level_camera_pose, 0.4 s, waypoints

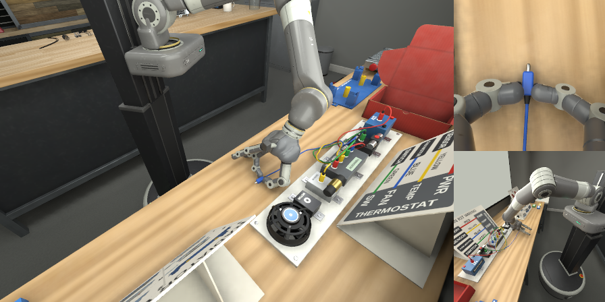R 84 529 449, -46 87 -20, -55 -10 83, 7, tips 0 -18 157, 30 115 165, 0 12 159, -30 119 162. Base. Camera 1356, -4 67 74, 100 5 0
R521632362454587480445490583007t500500500i500500500m500500500r500500500 B500500500

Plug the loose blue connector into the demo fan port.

R521632362455587478445492583000t500507497i500489508m500487493r500490507
